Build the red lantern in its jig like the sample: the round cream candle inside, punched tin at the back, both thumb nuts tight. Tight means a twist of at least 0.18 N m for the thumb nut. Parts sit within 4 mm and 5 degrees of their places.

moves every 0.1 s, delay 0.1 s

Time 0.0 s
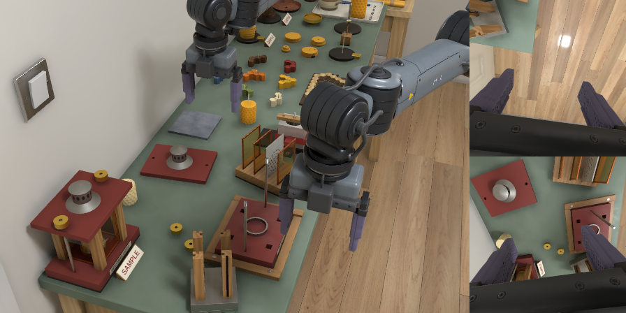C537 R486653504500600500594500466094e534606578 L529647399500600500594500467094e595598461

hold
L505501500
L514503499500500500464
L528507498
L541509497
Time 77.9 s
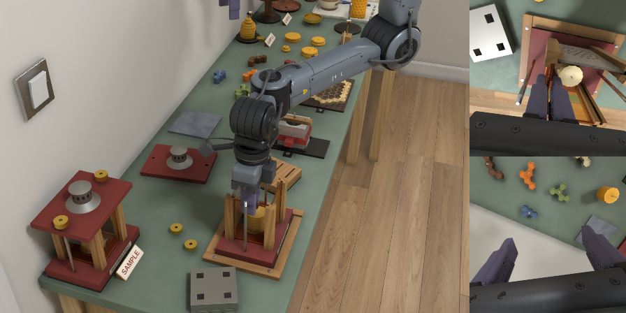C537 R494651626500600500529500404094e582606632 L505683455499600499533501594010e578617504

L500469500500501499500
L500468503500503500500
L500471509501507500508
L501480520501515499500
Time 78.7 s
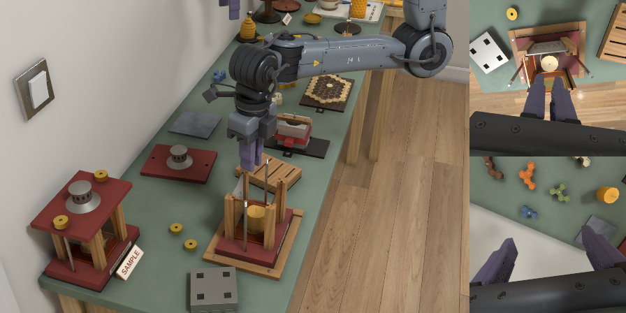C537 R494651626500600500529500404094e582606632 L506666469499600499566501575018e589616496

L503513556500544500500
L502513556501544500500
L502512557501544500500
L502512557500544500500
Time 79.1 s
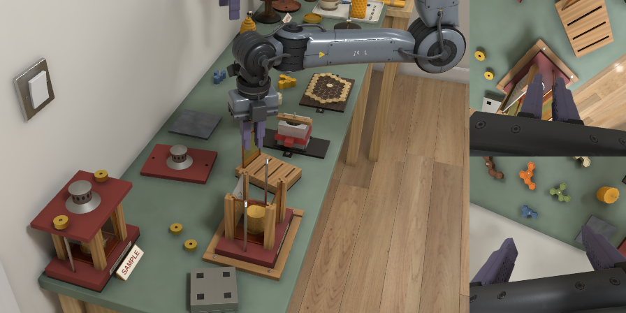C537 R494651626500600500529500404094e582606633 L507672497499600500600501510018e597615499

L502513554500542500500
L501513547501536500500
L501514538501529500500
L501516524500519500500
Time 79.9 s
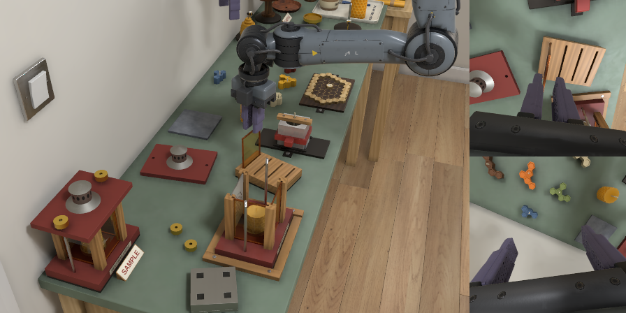C537 R494651626500600500529500404094e582606633 L508683524500600500580500440018e594615497

hold
L499503500
L499507501
L499511501
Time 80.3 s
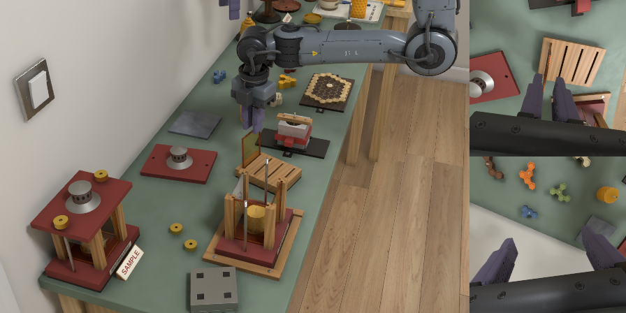C537 R494651626500600500529500404094e582606632 L508683524500600500580500440018e594616497

L500514500
L500514499
L500511500500500500482
L500507500
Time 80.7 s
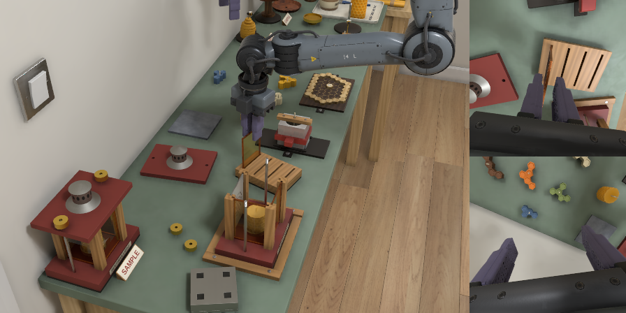C537 R494651626500600500529500404094e582606632 L508690524500600500580500440018e593616499

L500504500
hold
hold
hold
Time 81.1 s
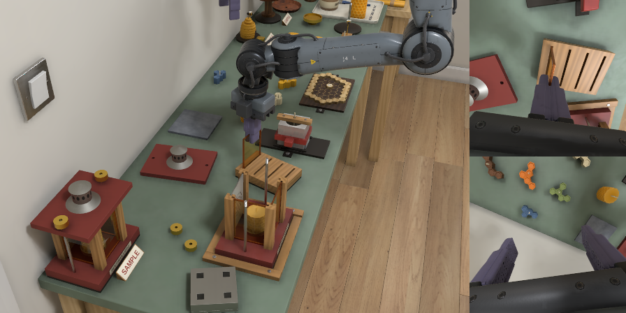C537 R494651626500600500529500404094e582606632 L508691524500600500580500440003e592616499

hold
L500490500
L500479500
L499473498500498500500
L498471494500494499500
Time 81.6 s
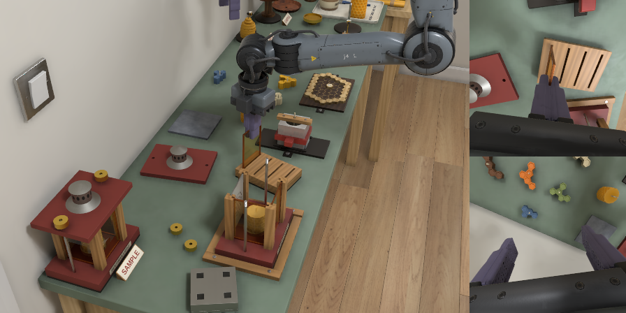C537 R494651626500600500529500404094e582606632 L508687524499600500580500440002e593616498

L493473484500483499500
L488476473500472500500
L487476467500465500500
L488475464500462500500e493501498
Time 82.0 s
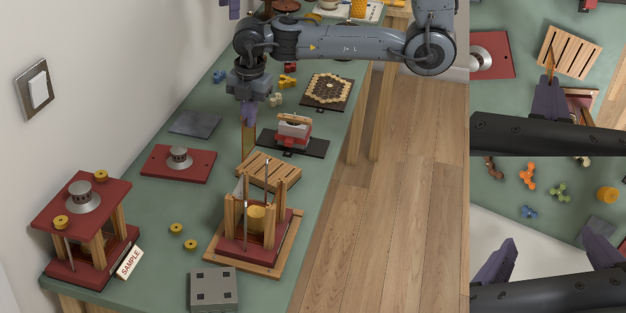C537 R494651626500600500529500404094e582606632 L505675517500600500593500462002e593616497

L490474463500461500500
L493473463499461500500
L497474463499461500500
L501476464500461500500
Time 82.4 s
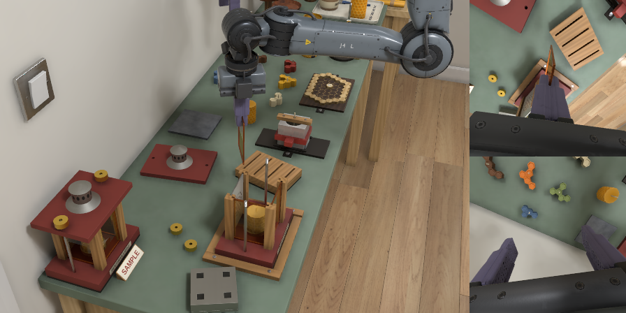C537 R494651626500600500529500404094e582606632 L501663501500600500598500521002e590616494

L507481465500461499500
L513486466499461499500
L519489467499463500500
L523493470500466500500
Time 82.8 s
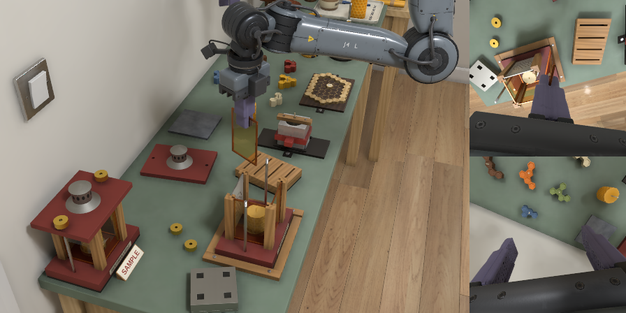C537 R494651626500600500529500404094e582606632 L503654485500600500568500573002e590615487

L520501479500475500500
L513508488499486500500
L506507495499494500500
L502503498
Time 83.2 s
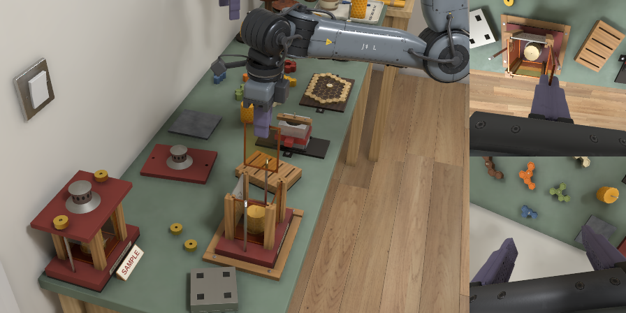C537 R494651626500600500529500404094e582606632 L512654476499600500535500594002e597613485

L500500500500500500500
hold
L500500500
L500502499
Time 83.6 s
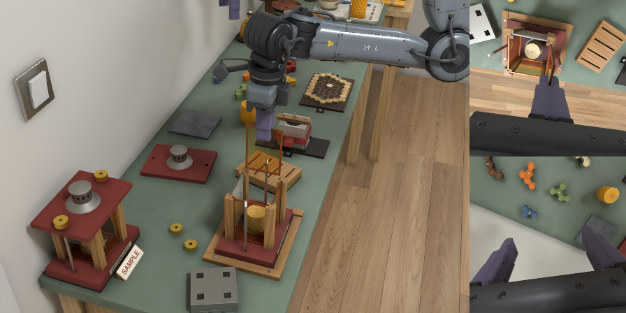C537 R494651626500600500529500404094e582606632 L512655475500600500534500594002e597613485

L500504500500500499500
L500505500
L500505499
L500504500
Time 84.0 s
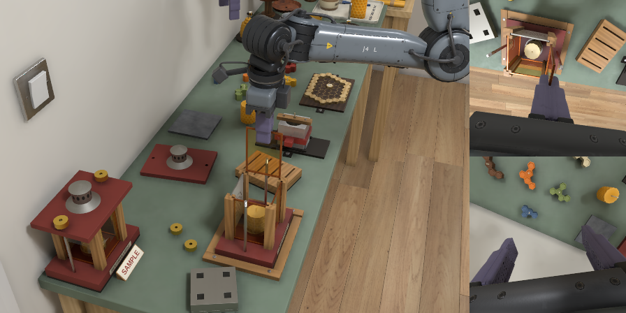C537 R494651626500600500529500404094e582606632 L512657475501600500534500594002e597613486

L500504500
L500504500
L500504500
L500503500
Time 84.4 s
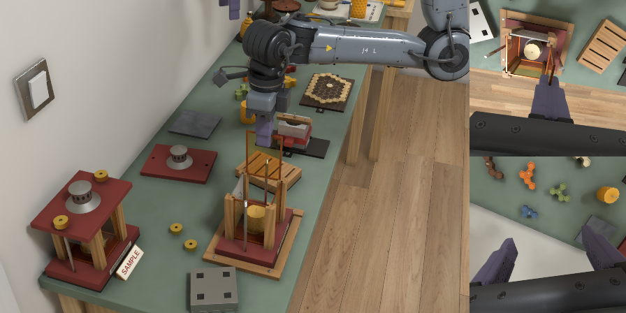C537 R494651626500600500529500404094e582606632 L512659475501600500533500594002e597614488

hold
hold
hold
L500507500
L500516500
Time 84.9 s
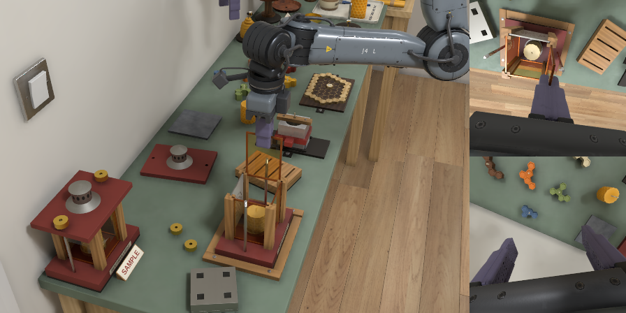C537 R494651626500600500529500404094e582606632 L512659475500600500533500594002e597614488

L500523501
L500527501
L500529500
L500529500
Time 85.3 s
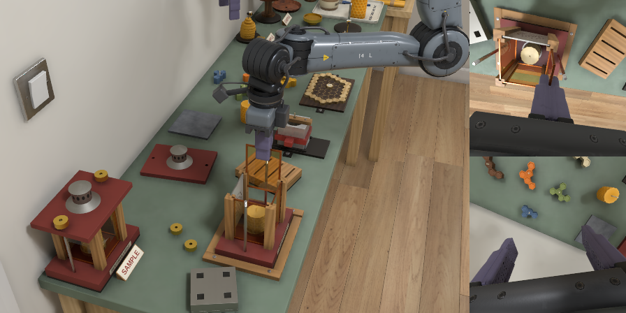C537 R494651626500600500529500404094e582606632 L512669475501600500534500594002e596615496

L500526500
L500523500
L500519499
L499515500
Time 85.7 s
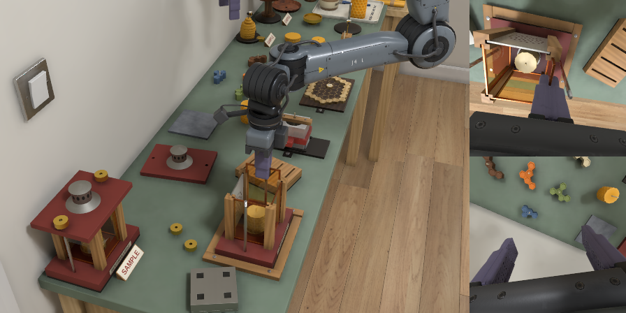C537 R494651626500600500529500404094e582606633 L512681475501600500534500594002e592616506

L499511500
L500508500
hold
L500502500
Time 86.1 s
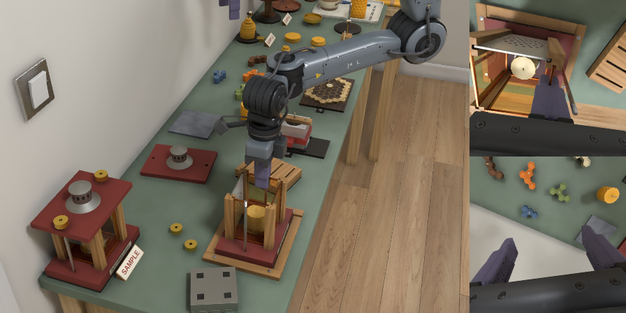C537 R494651626500600500529500404094e582606632 L512686475500600500534500594002e590616511

hold
hold
R500498500 L500500500
hold
hold
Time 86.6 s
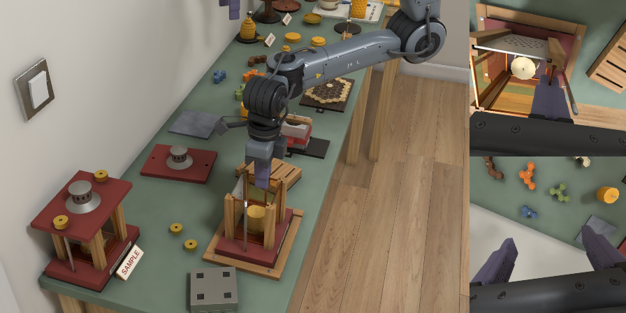C537 R494650626500600500529500404094e582606633 L512686475500600500534500594002e590616511

hold
L500500500500500500510
L500501500500500500508
L500502500
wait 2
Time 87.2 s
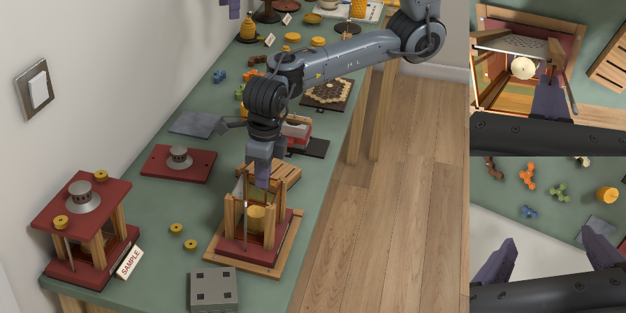C537 R494650626500600500529500404094e582606633 L512686475500600500534500594002e590616511

hold
hold
L500499500
hold
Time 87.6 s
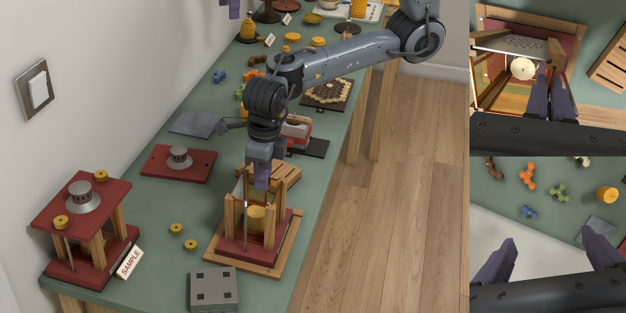C537 R494650626500600500529500404094e582606633 L512686475500600500534500594010e589616511

hold
L500496500
L500486500
L500477499
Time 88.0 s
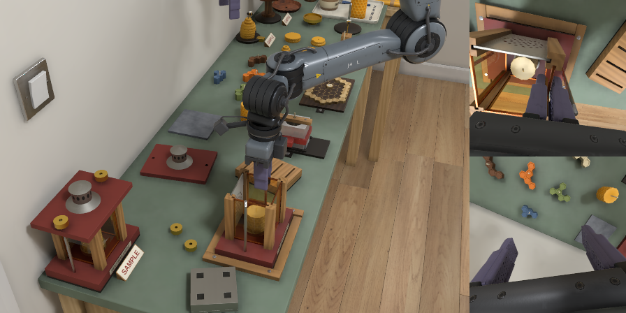C537 R494650626500600500529500404094e582606633 L512685475500600500534500594010e590616510

L500470499
L499464502500501500500
L496460505500504500500
L494466507501506500500e502497473
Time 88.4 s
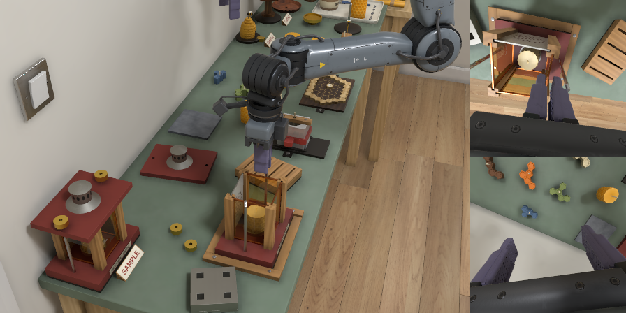C537 R494650626500600500529500404094e582606633 L512672476500600499534501594010e595615498

L496482504e501499495
L498495502e502501511
Le502501515
L499500500500500500540e502501514
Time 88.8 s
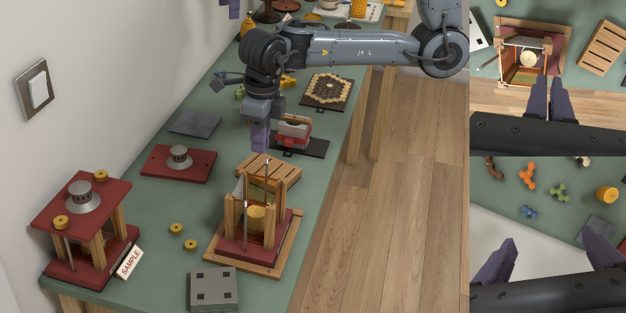C537 R494651626500600500529500404094e582606633 L510663477500600500539500592010e596615493

L491494510500508500540e496502509
L478486524500520500540e485503499
L468494533500528500540
L465512537500531500540
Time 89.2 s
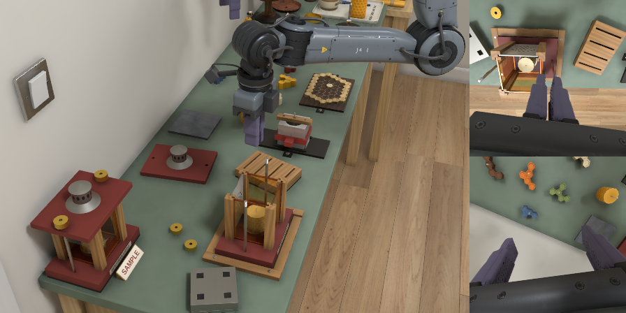C537 R494650626500600500529500404094e582606633 L505660483500600500552500585010e593616496

L464525540501533500540
L463530540501533500530
L462532540500533501500
L463533540500533501500
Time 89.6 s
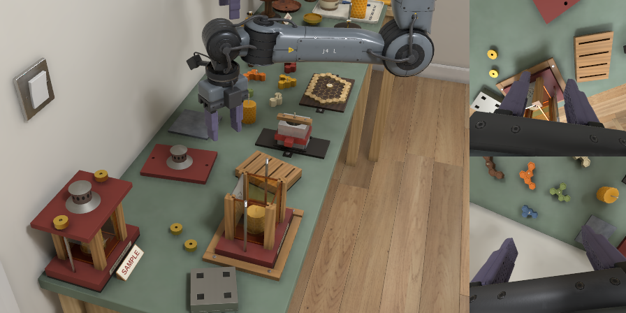C537 R494650626500600500529500404094e582606633 L488671502501600500589499545050e575617501

L463533540501533500500
L462533540501533500500
L463533538501532501500
L467533536501530501500
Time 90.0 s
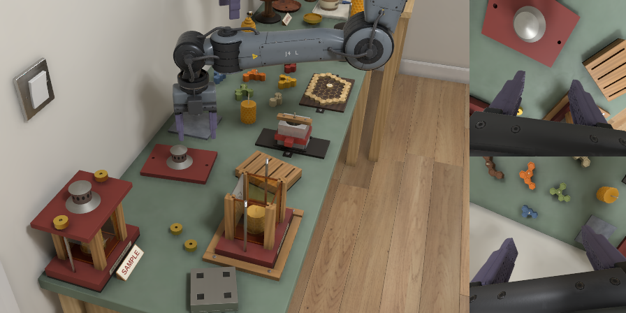C537 R494650626500600500529500404094e582606633 L473684517501600500600499502064e561615505

R500500500 L476528527501522501500
L485523515500513501500
L494515506500506500500
hold
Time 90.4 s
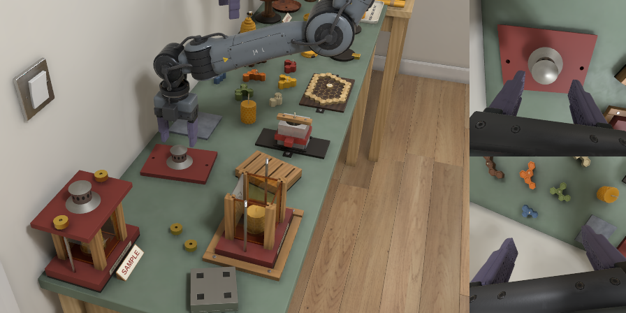C537 R494650626500600500529500404094e582606633 L462696529500600500595500468064e545610509

L500501500
hold
hold
L499502501
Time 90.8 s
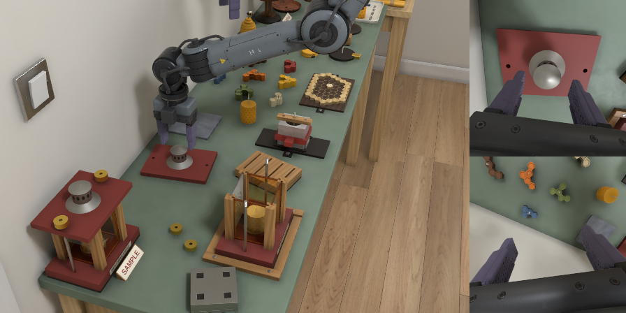C537 R494650626500600500529500404094e582606633 L462698529501600500594499467064e543610509

L499506501500500501500
L500511501
L500515500
L499515500
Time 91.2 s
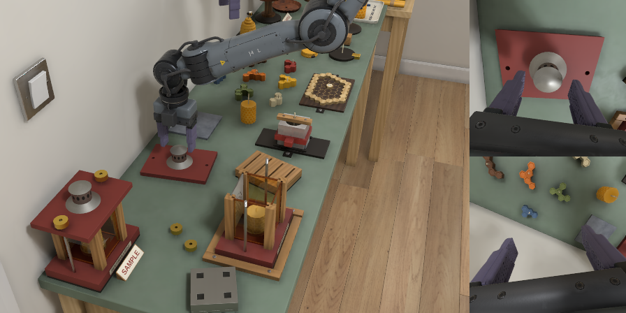C537 R494650626500600500529500404094e582606633 L462701530500600500594500467064e542609509

L500514500500500500460
L501511500500500500460
L500506500500500500460
hold
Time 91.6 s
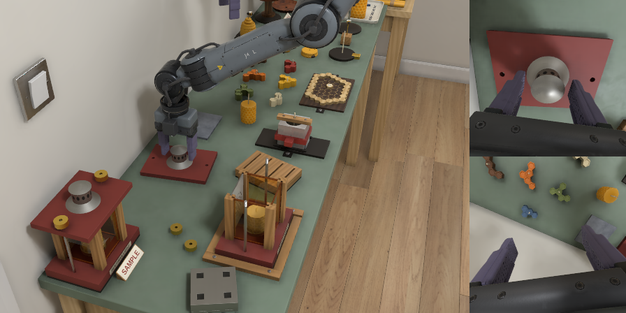C537 R494650626500600500529500404094e582606633 L462707530500600500594500467064e538607511

L500500500500500500460
L500500500500500500460
L500500500500500500490
L500500500500500500490
L500500500500500500490
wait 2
L501492498500499500500
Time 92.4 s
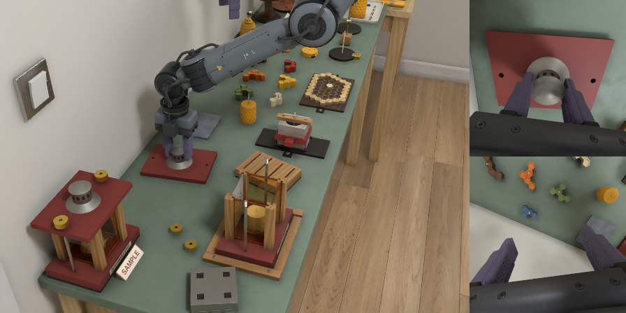C537 R494650626500600500529500404094e582606633 L462707530500600500594500467043e538607511

L504483495500497500500
L512475484500490500500e531515488
L520470472500482500500e542517485
L526466463500477500500
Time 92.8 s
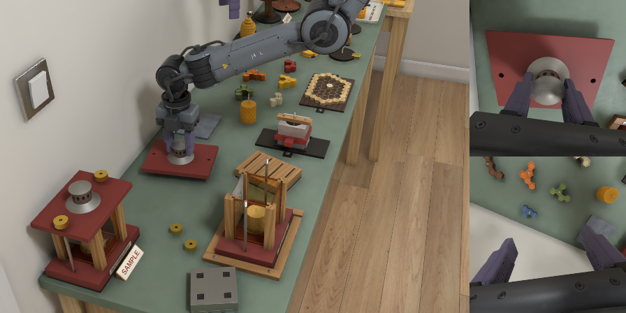C537 R494650626500600500529500404094e582606633 L464700527500600500597500474043e546611508

L528464461500475500500
L529462460500474500500
L530462459500473499500
L530462459500473499500
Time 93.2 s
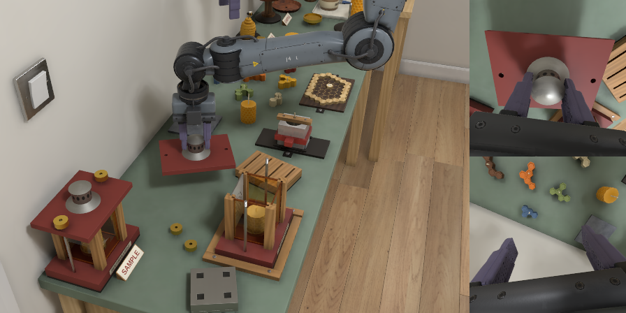C537 R494650626500600500529500404094e582606633 L478682508499600500599501515043e570617503

L529463459500474500500
L528466460499474500500
L528471460499474499500
L531479457500472499500
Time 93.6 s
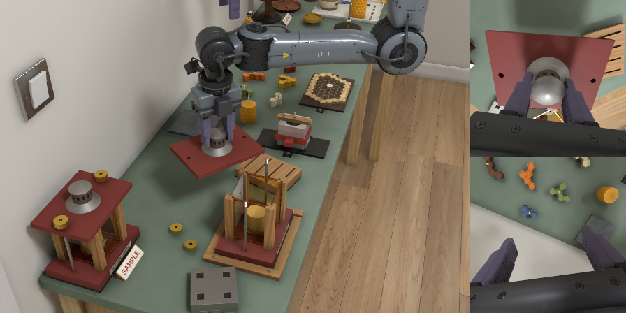C537 R494650626500600500529500404094e582606633 L491667490499600500585501553043e582617499

L533487454500470499500e521499501
L532492457500472500500e518499502
L527495462500475500500e514498500
L518502473499483499500e507499501
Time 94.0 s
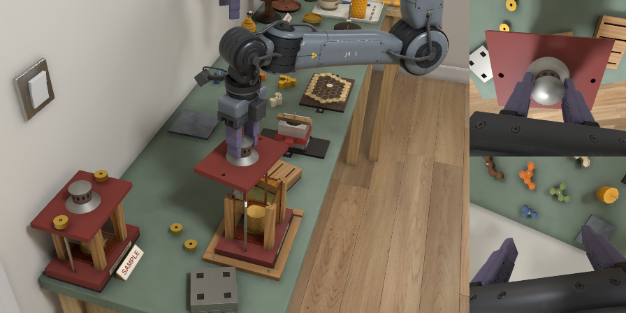C537 R494650626500600500529500404094e582606633 L503661473500600500559500581043e588617500

L510509486499491499500e503500503
L504508495500496500500e502500502
hold
hold
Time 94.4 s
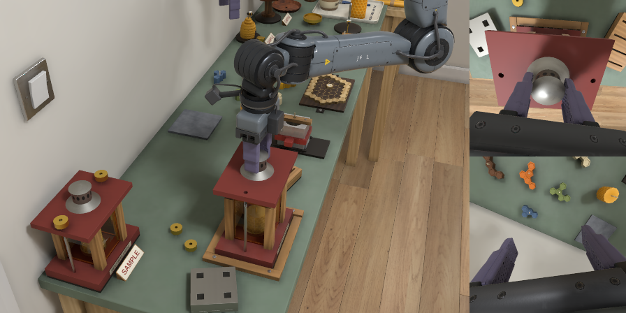C537 R494650626500600500529500404094e582606633 L509664465500600500544500590043e590616501

hold
hold
L499502500
L499504500500501500500
L500504500
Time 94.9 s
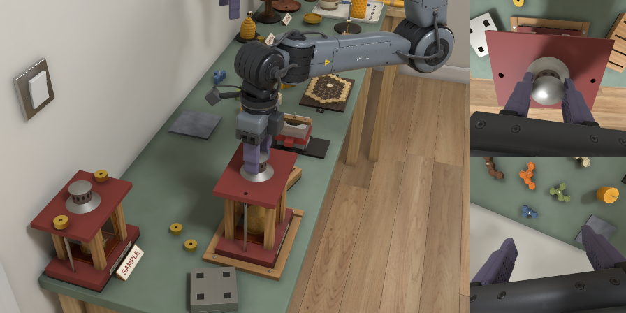C537 R494650626500600500529500404094e582606633 L508664465500600500544500590043e590616501

L500504500
L500505500
L500505500
L500505500
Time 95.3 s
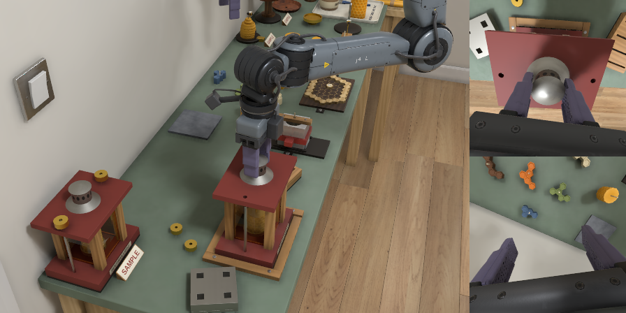C537 R494650626500600500529500404094e582606633 L508667465500600500545500589043e590616502

L500505500
L500505500
L500505500
L500505500
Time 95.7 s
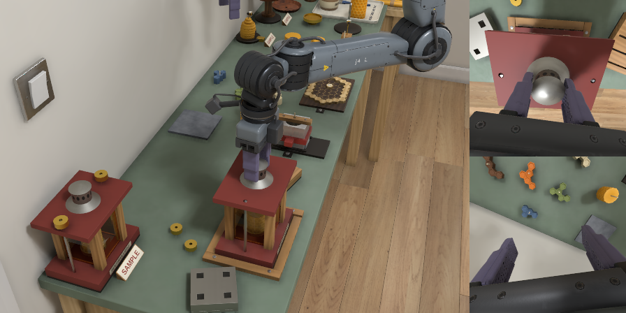C537 R494650626500600500529500404094e582606633 L508669465500600500545500589043e590616503

L500505500
L499505500
L499504500
L500502500
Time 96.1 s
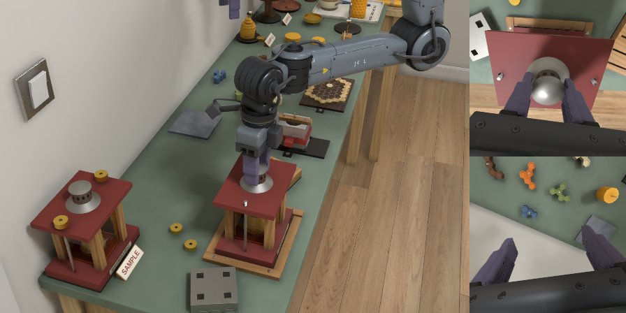C537 R494650626500600500529500404094e582606633 L508672465500600500545500590043e589616503

hold
hold
L500501500500500500515
hold
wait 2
